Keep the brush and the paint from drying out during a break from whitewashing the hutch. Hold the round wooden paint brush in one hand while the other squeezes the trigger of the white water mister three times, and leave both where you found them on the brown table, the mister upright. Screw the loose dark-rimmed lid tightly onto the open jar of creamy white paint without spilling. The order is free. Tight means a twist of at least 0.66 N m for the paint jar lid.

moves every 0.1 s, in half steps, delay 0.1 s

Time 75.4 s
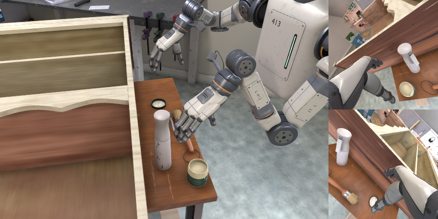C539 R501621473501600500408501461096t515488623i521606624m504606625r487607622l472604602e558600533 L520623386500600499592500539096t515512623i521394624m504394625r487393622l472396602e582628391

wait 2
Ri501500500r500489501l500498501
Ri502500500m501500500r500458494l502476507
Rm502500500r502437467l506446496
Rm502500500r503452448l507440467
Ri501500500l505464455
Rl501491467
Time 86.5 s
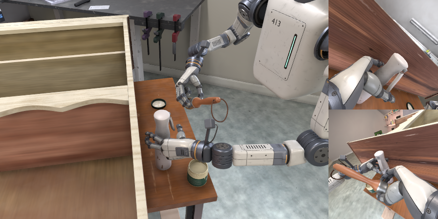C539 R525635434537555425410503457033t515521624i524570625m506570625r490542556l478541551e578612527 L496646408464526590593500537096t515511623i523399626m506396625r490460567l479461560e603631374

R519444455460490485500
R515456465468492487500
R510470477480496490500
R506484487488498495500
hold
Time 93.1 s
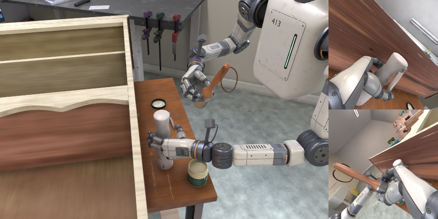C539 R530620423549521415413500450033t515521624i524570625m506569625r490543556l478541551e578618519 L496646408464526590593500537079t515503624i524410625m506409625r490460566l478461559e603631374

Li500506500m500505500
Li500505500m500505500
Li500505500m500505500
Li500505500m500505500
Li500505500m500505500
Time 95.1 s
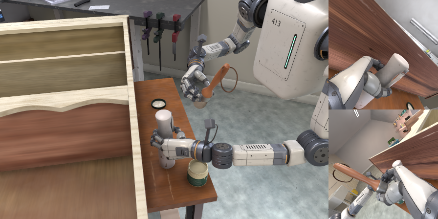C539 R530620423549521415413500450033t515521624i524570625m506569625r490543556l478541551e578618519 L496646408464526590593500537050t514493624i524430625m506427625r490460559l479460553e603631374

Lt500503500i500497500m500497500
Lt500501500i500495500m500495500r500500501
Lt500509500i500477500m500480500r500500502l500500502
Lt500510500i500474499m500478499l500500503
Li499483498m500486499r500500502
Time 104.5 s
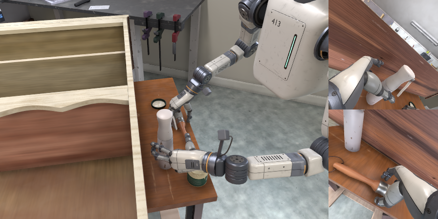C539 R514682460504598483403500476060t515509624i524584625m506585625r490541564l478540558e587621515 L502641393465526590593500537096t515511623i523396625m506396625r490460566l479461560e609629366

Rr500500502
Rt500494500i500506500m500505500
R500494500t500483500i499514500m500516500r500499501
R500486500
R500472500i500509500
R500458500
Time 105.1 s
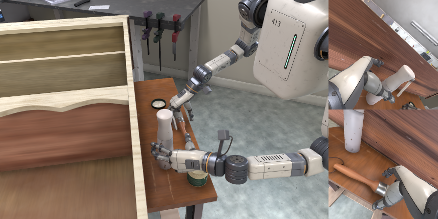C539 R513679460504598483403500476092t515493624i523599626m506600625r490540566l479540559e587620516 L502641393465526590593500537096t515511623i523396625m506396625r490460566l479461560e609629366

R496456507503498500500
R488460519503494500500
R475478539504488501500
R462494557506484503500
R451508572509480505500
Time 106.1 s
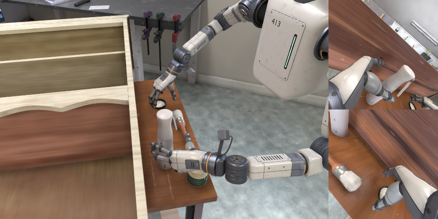C539 R495676488502600497414500449093t515492624i524601626m506600625r490540566l479540559e565598536 L502641393464526590593500537096t515511623i523396625m506396625r490460566l479461560e609629366

R468510547506488503500
R480506528503492503500
R492502512
hold
hold
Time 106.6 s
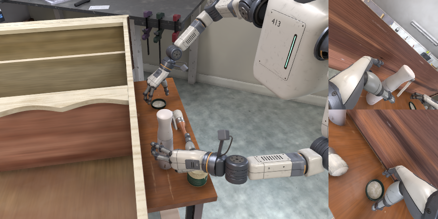C539 R488678498500600500418500442093t515492624i524601626m506600625r490540566l479540559e553588537 L502641393465526590593500537096t515511623i523396625m506396625r490460566l479461560e609629366

hold
R500500500
R500502500
R500504500
R501506499
R501508499
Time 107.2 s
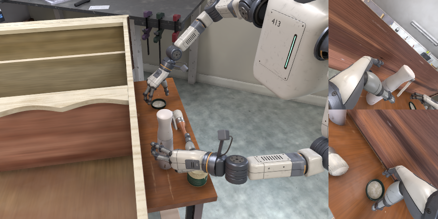C539 R489678498500600500418500442093t515492624i524601626m506600625r490540566l479540559e553588537 L502641393465526590593500537096t515511623i523396625m506396625r490460566l479461560e609629366

R501510499
R500510500
R500510500
R501510499
R501510499
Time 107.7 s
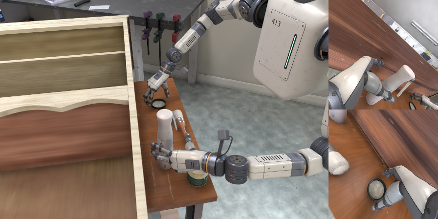C539 R489681497500600500418500442093t515492624i524601626m506600625r490540566l479540559e554591536 L502641393465526590593500537096t515511623i523396625m506396625r490460566l479461560e609629366

R500510500
R500510500
R500510500
R500510500
R500510500
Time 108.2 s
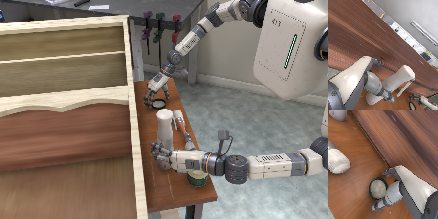C539 R489684497500600500418500442093t515492624i524601626m506600625r490540566l479540559e554594535 L502641393465526590593500537096t515511623i523396625m506396625r490460566l479461560e609629366

R500510500
R500510500
R500510500
R500510500
R501500501
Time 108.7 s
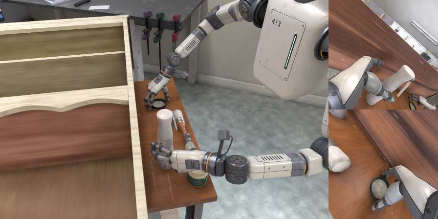C539 R489686497500600500418499442093t515492624i524601626m506600625r490540566l479540559e555596534 L502641393464526590593500537096t515511623i523396625m506396625r490460566l479461560e609629366

Rm500502501
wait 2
Rm500501500
hold
R500500500
hold
R500498500
hold
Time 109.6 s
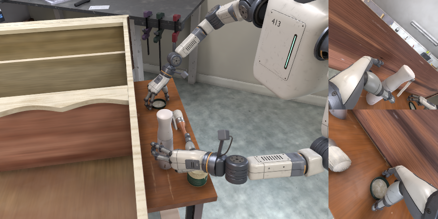C539 R489686497500600500418500442093t515492624i524601626m506601625r490540566l479540559e555596534 L502641393465526590593500537096t515511623i523396625m506396625r490460566l479461560e609629366

hold
hold
Rt500506500i500496500m500496500 Lt500498501i500501501m500501500
Lt500491502i500505501m500504500r500500499l500499499
Rt500505500i500497500m500495500 Lt500498500i500501500m500501500r499500500l500499500
Rt500505500i500497500m500495500 Lt500491502i500504501m500506500r500500499l500500499
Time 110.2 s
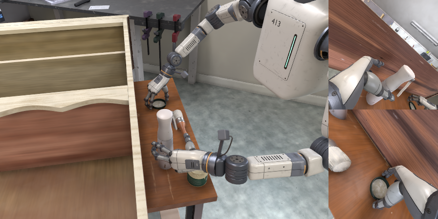C539 R489685497500600500418500442084t515498624i524597626m506598625r490540566l479540559e555596535 L502641393465526590593500537091t515505625i523401626m506398625r490460565l479461559e609629366

Rt500506500i500497500m500495500 Lt500502500i501497499m500501500r500500501l500500501
Rt500505500i500497500m500495500
Rt500505500i500497500m500495500
Rt500505500i500497500m500495500
Rt500505500i500497500m500495500
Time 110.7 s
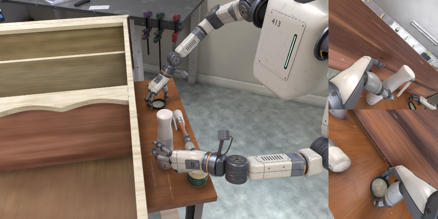C539 R489685497500600500418500442070t515505624i524592626m506590625r490540566l479540559e555596535 L502641393465526590593500537090t515507625i524403627m506399625r490460566l478461560e609629366

Rt499500500i500497500m500500499
Ri500497500
Ri500497500
Rt501508500i500499500m500496500
Rt501517499i499496500m500492500r500500497l500500498
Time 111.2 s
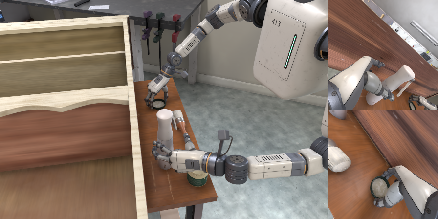C539 R489685497500600500418500442068t515506624i524589626m506589625r490540566l479540559e555596535 L502641393465526590593500537091t515507625i524403627m506399625r490460566l478461560e609629366

Rt502524498i499491500m500489499
Rt501522498i499490500r500500497l501500497
R500498500t501523498i499488500m500487499r500500497 L504500501501500499500
R500492500r500500497l501501498 L514500505504498493500
R500480500r500500497l500500498 L533502511508498485500
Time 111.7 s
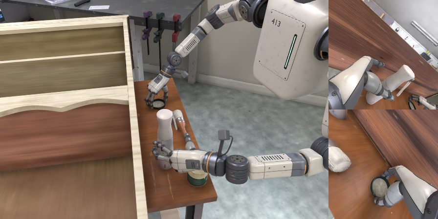C539 R489685497500600500418500442065t515508624i524589626m506588625r490540561l479540556e555595535 L503641393465526590593499537091t515507625i524403627m506399625r490460566l478461560e609629366

R501466499499502499500 L553502519514496478500
R507458490494502495500r500501497l500500498 L573504523520494469500
R512454475488504489500 L589506530524494462500
R518458462481506483500 L594506534525492458500
R524464449472508474500m500487498r499501499l500501498 L584506533526492456500
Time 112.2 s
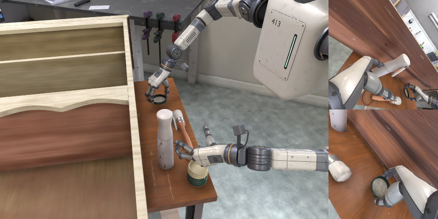C539 R491675494506600494417501445065t515508624i524589626m506588625r491541557l479540553e553587538 L522642399466521592586467539091t515507625i524403627m506399625r490460566l478461560e625626363

R530468440466510469500 L564506531528492458500
R531470436463512469500 L538506526528494458500
R531472436463512469500r500501499l500501499 L517506523526494456500
R532474435464510468500 L501506520526494456500
R531474433462510468500 L494506519526492456500
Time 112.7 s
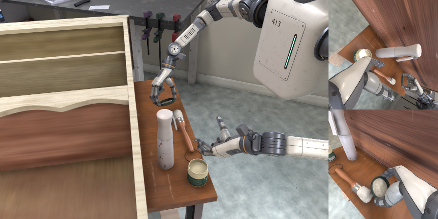C539 R500666476530587461413509452065t515508624i524588626m506588625r490542556l478542551e554588538 L534644407466513593560427532091t515507625i524403627m506399625r490460566l478461560e635623365

R532476435463512469500 L491506519526492456500
R532474435464512468500 L491506519526492456500
R533476433464510468500 L492506517525492458500
R535476432462512468500 L494506519526492456500
R535476435463512469500 L493506520526494456500
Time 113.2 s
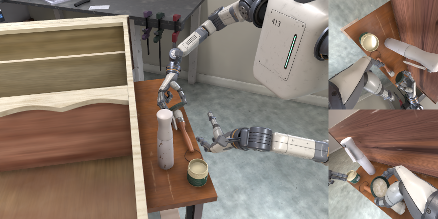C539 R509658456546556431412520457065t515508624i524588626m506588625r490542556l478542550e558598534 L532645411462506592522404515091t515507625i524403627m506399625r490460566l478461560e625627367

R535476432463512469500 L493506520526494456500
R535478432464510468500e520542475 L494506519525492458500
R534478436466510469500e520538475 L494504516522492461500
R531480442468510473500e526538472 L494504516522494463500
R525484452473508479500 L495504514518494471500
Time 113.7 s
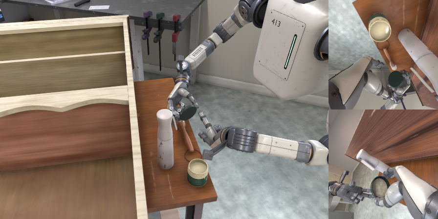C539 R519650437548515414415531458065t515508624i524588626m506588625r490542556l478542550e564609528 L530646416457501590482402492091t515507625i524403627m506399625r490460566l478461560e615630369

R517490469484506485500 L498502509510496480500
R509494484491502492500 L499500504505498488500
hold
R500500500500500500500
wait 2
L497500503
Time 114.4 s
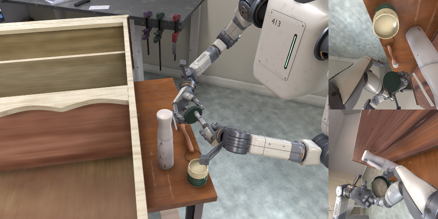C539 R522647431546500411416534457065t515508624i524588626m506588625r490542556l478542550e568614524 L529647418454500589469406485091t515507625i524403627m506399625r490460566l478461560e611630370

L496498507
L495496514499500499500
L491496522496500499500
L489496527
L487498529499500499500
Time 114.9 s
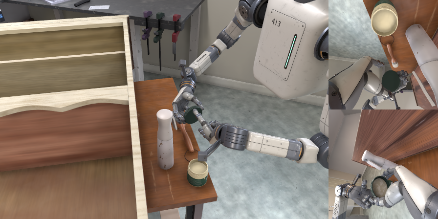C539 R522647431546500411416534457065t515508624i524588626m506588625r490542556l478542550e568614524 L528646421454502589469406486091t515507625i524402627m506399625r490460566l478461560e609631372

L487500526
L488500525
L492500517
L495500509
L497500503
